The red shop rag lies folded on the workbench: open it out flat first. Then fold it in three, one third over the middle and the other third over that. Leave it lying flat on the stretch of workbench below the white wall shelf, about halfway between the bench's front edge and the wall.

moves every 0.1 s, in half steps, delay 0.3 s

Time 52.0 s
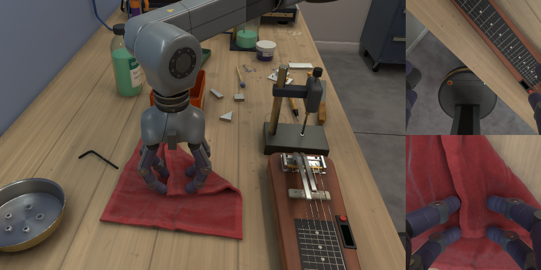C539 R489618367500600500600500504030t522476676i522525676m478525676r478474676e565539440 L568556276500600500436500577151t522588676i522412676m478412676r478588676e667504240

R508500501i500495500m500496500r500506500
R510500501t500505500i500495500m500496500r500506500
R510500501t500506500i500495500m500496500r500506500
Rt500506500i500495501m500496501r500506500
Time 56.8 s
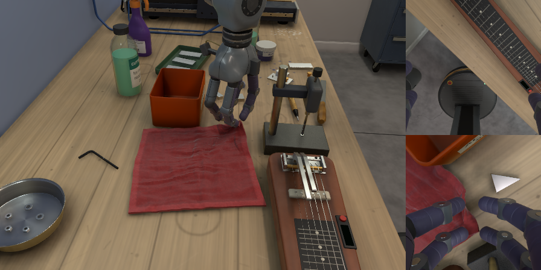C539 R516608410500600500568500573035t522471676i522525675m478526675r478474676e593506473 L568556277500600500436500577151t522588676i522412676m478412676r478588676e667504240

R461500437500532502500t500494500i500507500m500507500r500493500
R465502438500532502500
R467506436500534500500
R467510434500534500500
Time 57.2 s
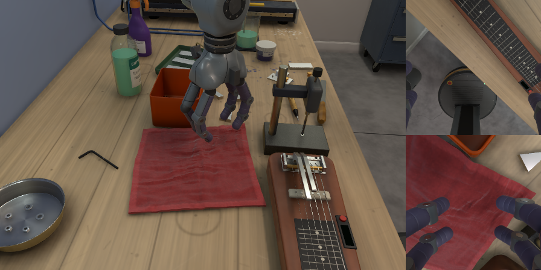C539 R507608396500600500585500553059t522461676i522539676m478539676r478461676e583517466 L568556277500600500436500577151t522588676i522412676m478412676r478588676e667504240

R469512434502532502500
R471512440502528502500
R477508453500522502500e474522461
R485504468500516502500
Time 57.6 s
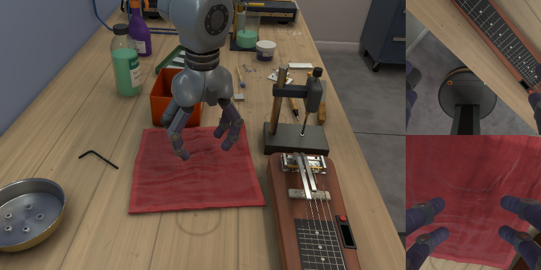C539 R501610383501600500595499532070t522455676i522544676m478544676r478456676e576526458 L568556277500600500436500577151t522588676i522412676m478412676r478588676e667504240

R494500485500508502500
hold
R500500500
R500500500
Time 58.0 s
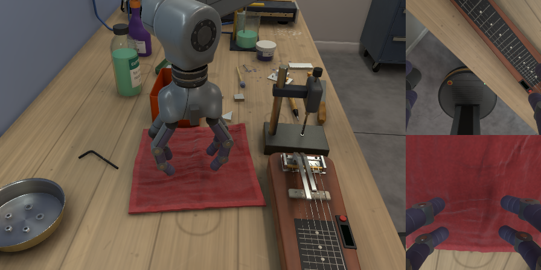C539 R496611374500600500599500517070t522455676i522544676m478544676r478456676e570532449 L568556276500600500436500577151t522588676i522412676m478412676r478588676e667503240

R500502500
R504514500500504500500
R506528501500508500500
R506532499500508500500
R504530498500508500500
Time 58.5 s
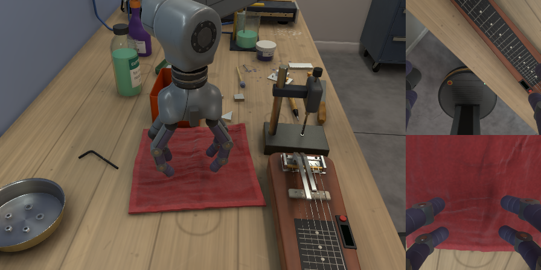C539 R496612374500600500599500516070t522455676i522544676m478544676r478456676e569533449 L568556276500600500436500577151t522588676i522412676m478412676r478588676e667503240

R496520485500510500500
R485506468500510500500
R479498457500512500500
R475498451500514500500t500504500i500497500m500496500r500504500
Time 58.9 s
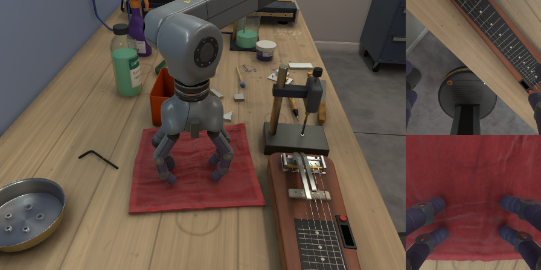C539 R497618373500600500599500511070t522455676i522544676m478544676r478456676e569534449 L568556277500600500436500577151t522588676i522412676m478412676r478588676e667503240

R477492451500514502500t500512500i500488500m500488500r500512500
R485482454500512502500t500512500i500488500m500488500r500512500
R510462461500508500500t500512500i500488500m500488500r500512500
R538450466500506500500t500503499i500496499m500495499r500505499
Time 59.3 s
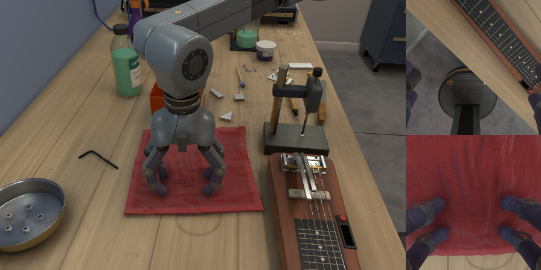C539 R493619365501600500600499501069t522456676i522544676m478544676r478456676e565539440 L568556277500600500436500577151t522588676i522412676m478412676r478588676e667503240

R560462467t500502500i500498500m500497500r500503500
R571484462500502500500t500502499i500497499m500497499r500503499
R560496467t500506499i500492498m500492498r500508498
R541498476t500501500i500499500m500499500r500501500
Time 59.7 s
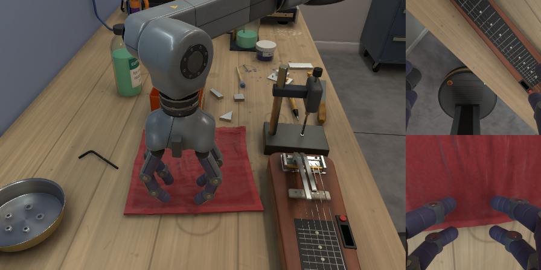C539 R496610355500600500600500493042t522470676i522531676m478530676r478470676e564538437 L568556276500600500436500577151t522588676i522412676m478412676r478588676e667503240

R521500488t500503499i500496499m500495499r500504499
Rt500499501i500502501m500503501r500497501
hold
hold
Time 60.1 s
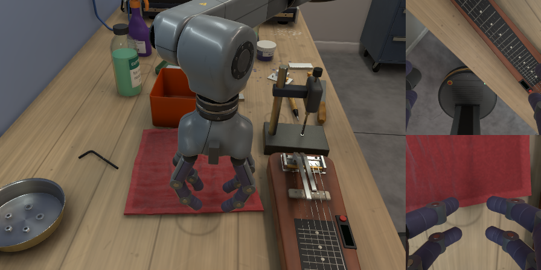C539 R507609349500600500600500493034t522473675i522526675m478525675r478475675e564538438 L568556276500600500436500577151t522588676i522412676m478412676r478588676e667503240

R488502513500496500500t500496500i500504500m500505500r500496500
R473506527500492500500t500488500i500512500m500512500r500488500
R457510545500488500500
R450514555500484500500
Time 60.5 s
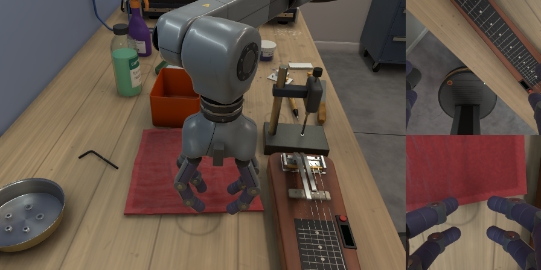C539 R508609348500600500600500493036t522472676i522527675m478527676r478472676e564538438 L568556277500600500436500577151t522588676i522412676m478412676r478588676e667503240

R459522546498486502500
R473530529500492502500
R486534515
R492532501
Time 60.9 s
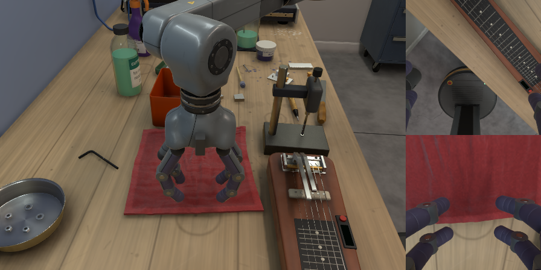C539 R498612359500600500600500503059t522461676i522539676m478539676r478461676e565538441 L568556277500600500436500577151t522588676i522412676m478412676r478588676e667503240

R488520485500504500500
R479506469500508500500
R472500459500512502500
R471500452500514502500
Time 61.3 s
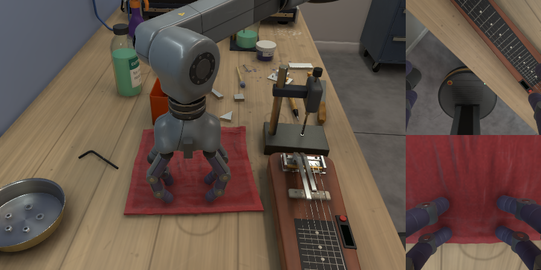C539 R495619361500600500600500505060t522461676i522539675m478539676r478461676e565540438 L568556276500600500436500577151t522588676i522412676m478412676r478588676e667503240

R473500457500512500500
R478498465500510500500t500504500i500496500m500496500r500504500
R490482481500506502500t500511500i500489500m500489500r500511500
R509464493t500503500i500496500m500495500r500504500
